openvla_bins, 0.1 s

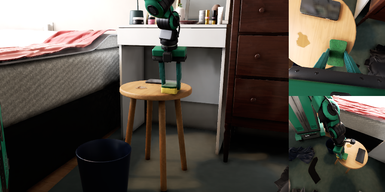R 112 -43 1182, 9 88 47, 94 8 -32, 53. Camera 711, 0 -97 -24

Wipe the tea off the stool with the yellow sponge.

127 122 127 128 128 128 101
